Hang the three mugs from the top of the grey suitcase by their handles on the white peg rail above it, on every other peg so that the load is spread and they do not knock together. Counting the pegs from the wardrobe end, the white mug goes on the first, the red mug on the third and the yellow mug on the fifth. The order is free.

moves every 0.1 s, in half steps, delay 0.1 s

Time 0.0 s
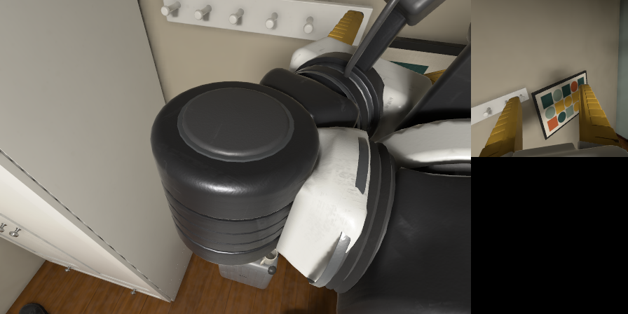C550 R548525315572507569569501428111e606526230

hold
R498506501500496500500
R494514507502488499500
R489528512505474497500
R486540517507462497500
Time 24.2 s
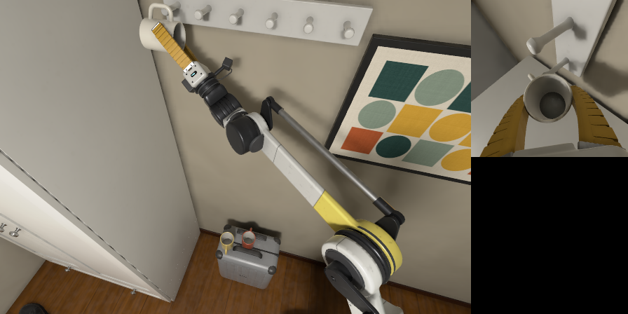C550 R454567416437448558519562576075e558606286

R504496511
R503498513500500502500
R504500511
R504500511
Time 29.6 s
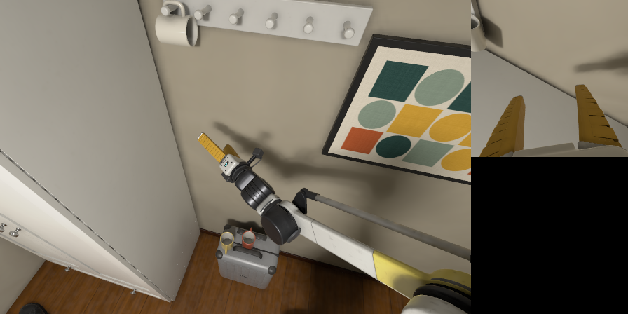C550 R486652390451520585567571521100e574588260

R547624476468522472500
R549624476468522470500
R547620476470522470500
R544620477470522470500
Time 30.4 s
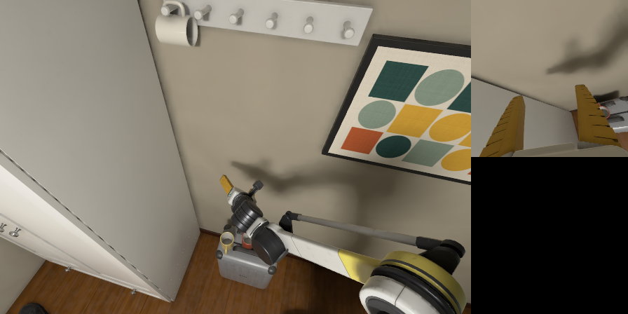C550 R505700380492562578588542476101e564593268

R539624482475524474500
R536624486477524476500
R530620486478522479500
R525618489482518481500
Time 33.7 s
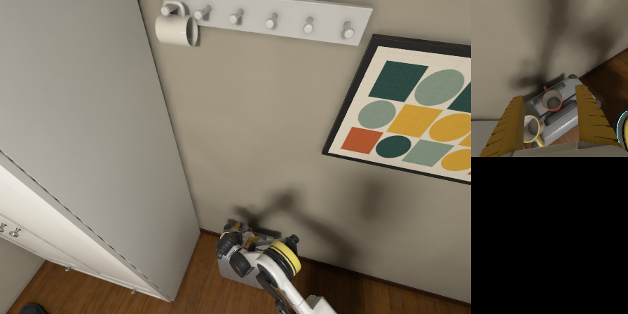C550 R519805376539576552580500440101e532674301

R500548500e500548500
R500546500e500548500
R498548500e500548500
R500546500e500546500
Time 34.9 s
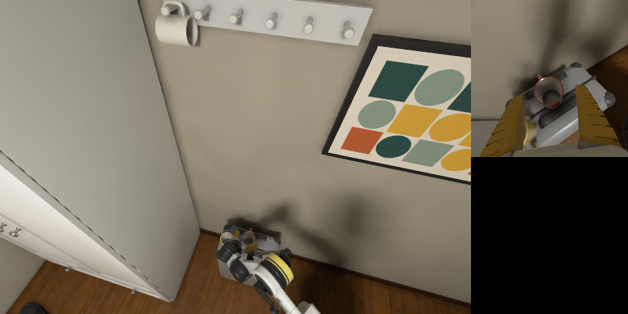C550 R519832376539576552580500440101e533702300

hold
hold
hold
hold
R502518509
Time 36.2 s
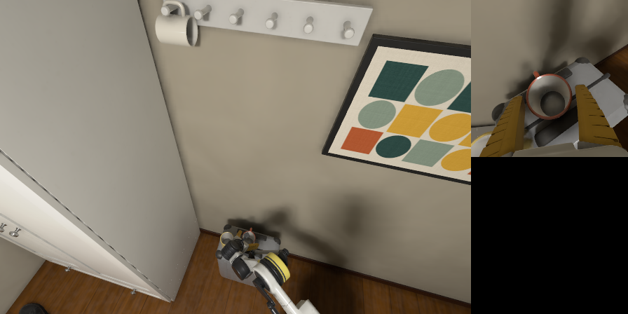C550 R523848383540577551579499439101e534717306

hold
hold
R500500500500500500466
hold
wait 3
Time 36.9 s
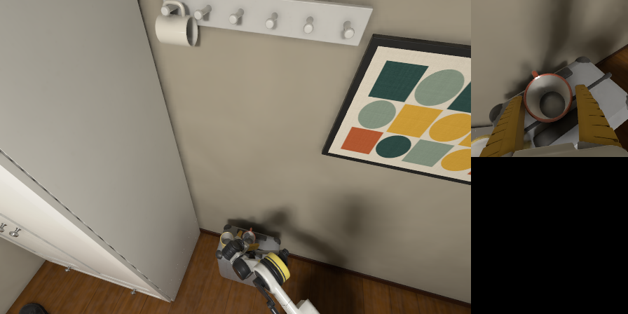C550 R523849383539577551579499439101e534719307

hold
hold
hold
hold
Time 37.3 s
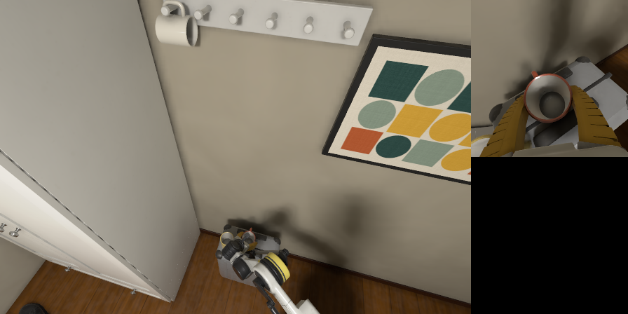C550 R523849383539577551579499439075e534719307

hold
R500494500
R500482500e502482500
R500468500e500468500
R498462500
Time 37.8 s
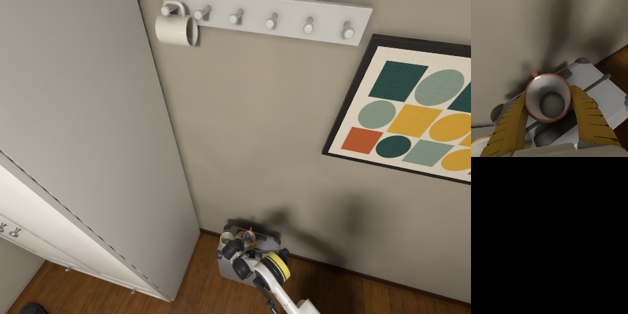C550 R523846384539577551579499439075e534716307

R498470500e500470500
hold
hold
hold
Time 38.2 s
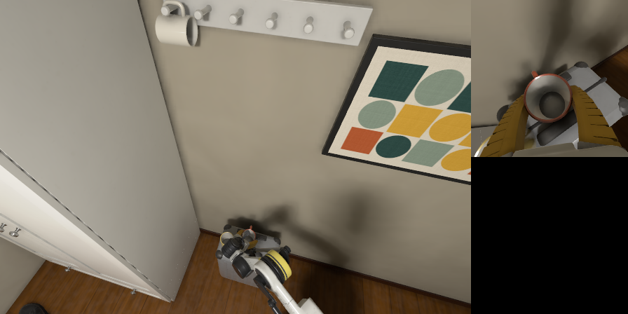C550 R523842384539577551579499439075e534712307

hold
hold
R500476498501498502500
R499450496503496505500
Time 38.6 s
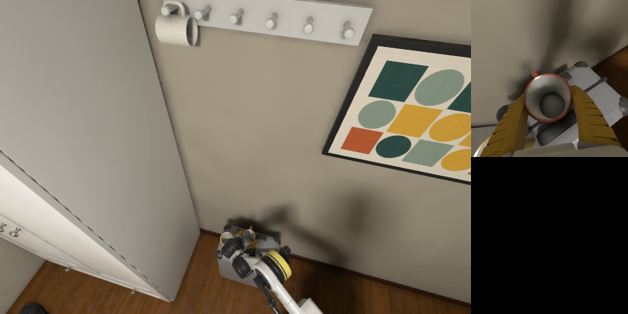C550 R523842384539577551579499439075e534712306

R499416496505494505500
R499390496509490506500
R497370495510488509500
R497362495512486511500
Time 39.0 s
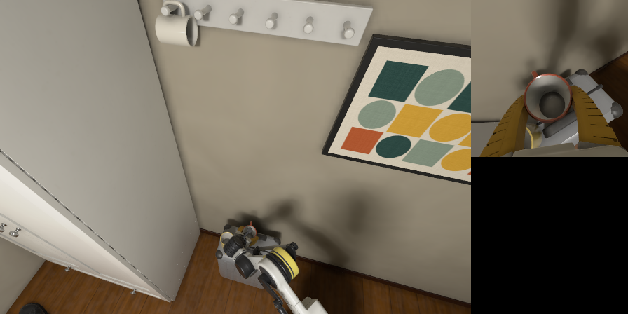C550 R523823383533576556583506444075e536696304

R494360499512486511500
R492358498513486513500
R490358500517484514500
R487360501519482515500
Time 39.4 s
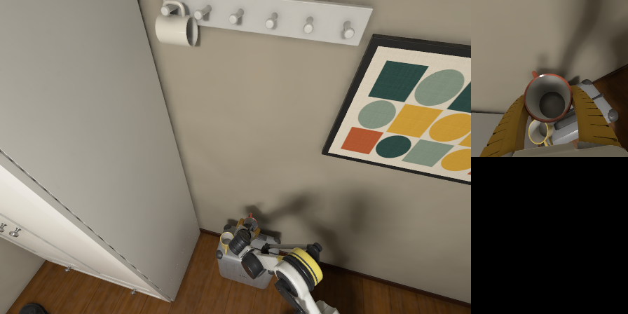C550 R521794382520574564587517453075e545671295

R486364505519482515500
R485360505521482517500
R485360505523482518500
R482360508525480518500
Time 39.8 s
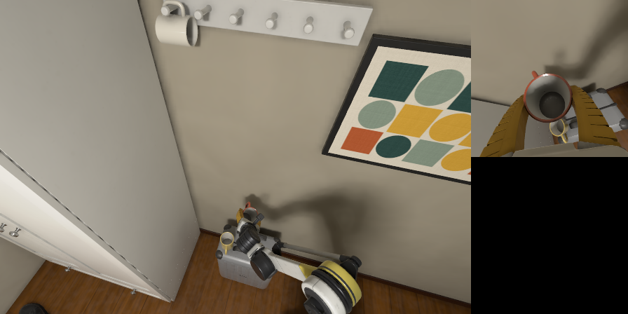C550 R518762383501565576589534469075e561647276

R479360510525480518500
R479358510524482520500
R482360508526482520500
R482362508527482518500
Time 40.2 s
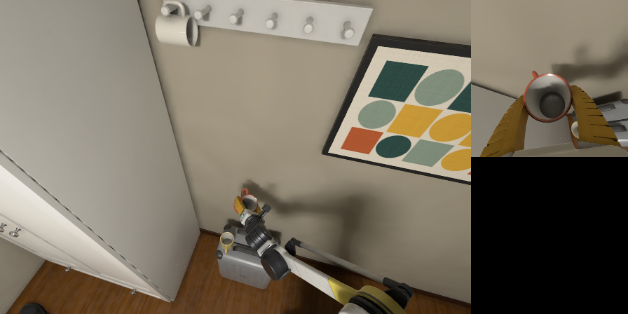C550 R514733385483552584586549487075e574637261

R480360508527484518500
R480358508528484519500
R481362510528484519500
R481358510528484519500
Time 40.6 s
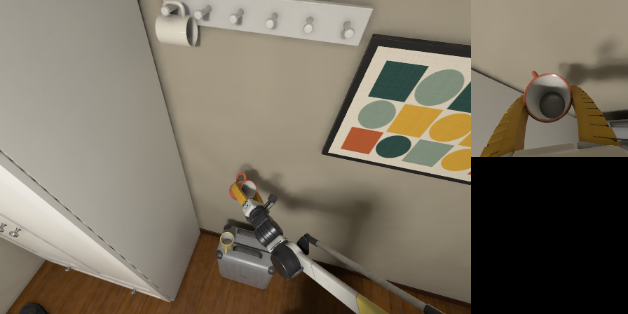C550 R510704386467534588580560507075e584632249

R480358508528484519500
R480360508528484519500
R483362510528486519500
R483356510530486519500
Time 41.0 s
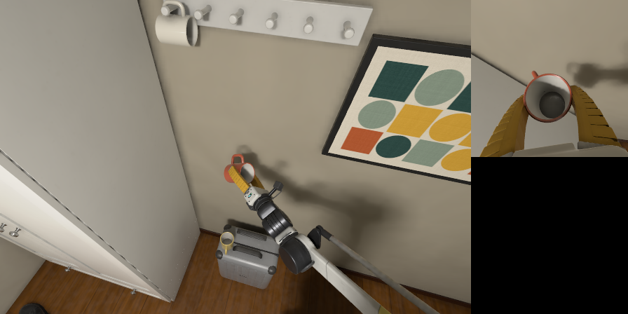C550 R506675387455513588570566526075e589631241

R482358508530486519500
R483360510528486519500
R487364511529486517500
R485362511529486517500
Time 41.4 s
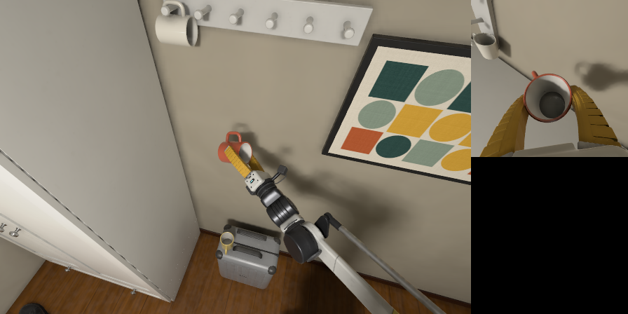C550 R502650388447493585560568543075e591631239

R485362511529486517500
R485364511529488517500
R487364513529488517500
R488366516527490517500
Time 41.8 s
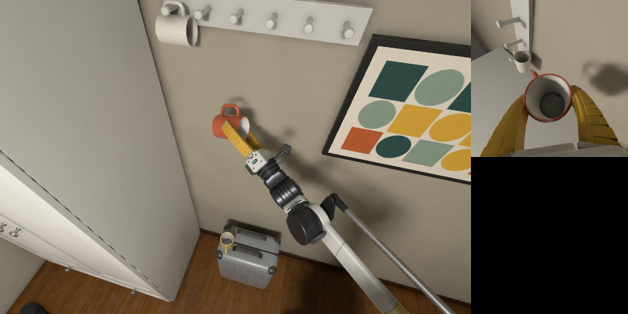C550 R499621390441472576548563561075e590631241

R494380517523492516500
R495386519522494513500
R499396522518496510500
R502400527516496510500
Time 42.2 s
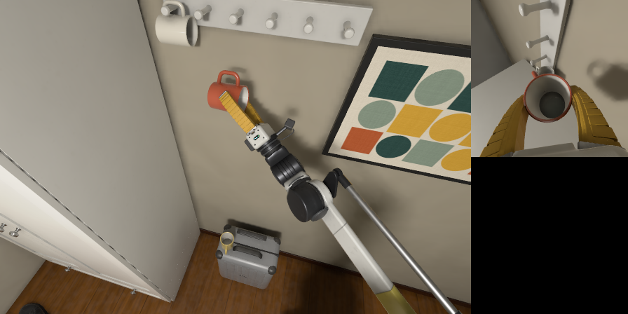C550 R498596393440456567539557572075e586632249

R505400530514498509500
R509404533511500507500
R507412530509500506500
R508426527509500506500
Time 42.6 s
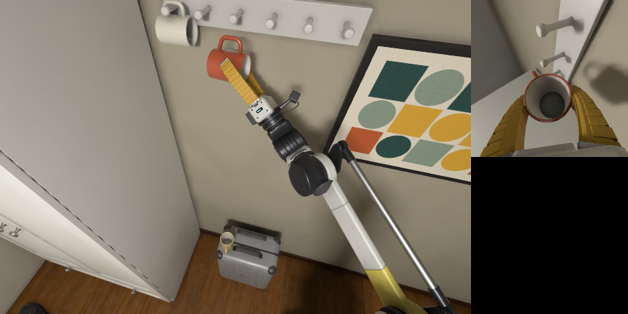C550 R499574399441448562536552578075e581636262

R506450520507500506500
R504470511
R501484504
hold
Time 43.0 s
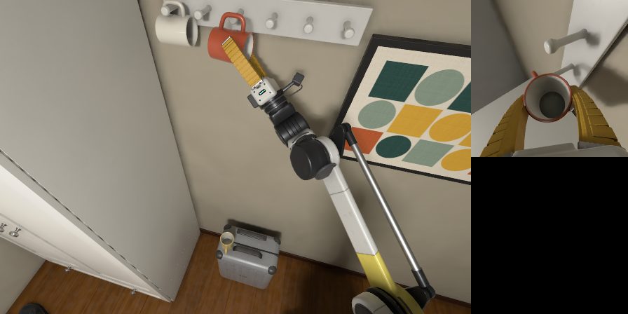C550 R500567402442445560534550579075e579638267

R500498502502500500500
hold
hold
hold
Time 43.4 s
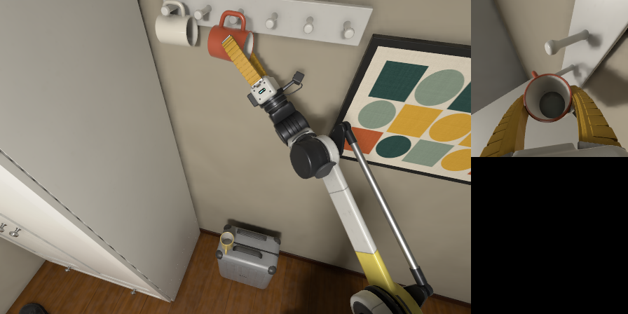C550 R500566402442445560535550580075e579638268

hold
R499498504
R500500508
R499500512
R499500512
R497500512
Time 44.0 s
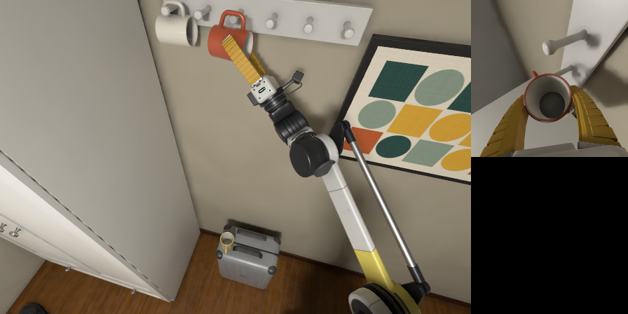C550 R500566404442445560535550580075e578639270

R497500512
R499500512
R504500511
R504500509
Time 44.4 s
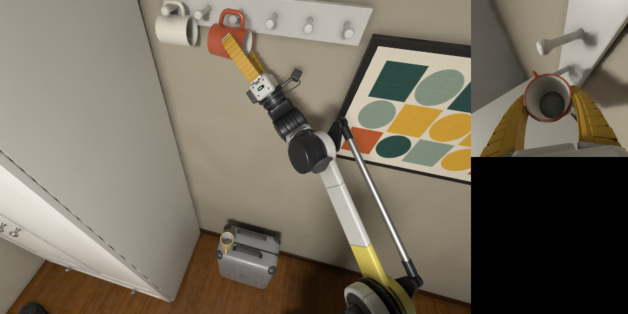C550 R499567406442445560535550580075e577641273

R504500511
R502500511500502502500
R504500511
R504500511
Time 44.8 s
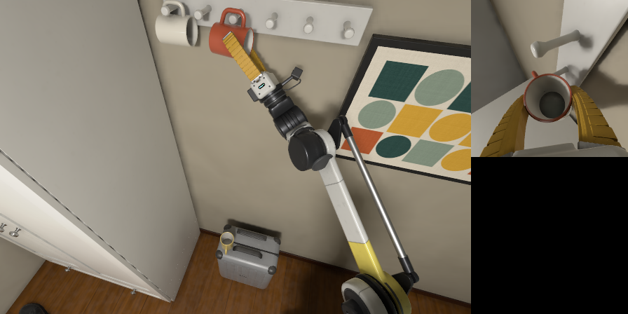C550 R500567409443445560535550579075e577642275

R504500511
R504500511
R504500511
R505498514
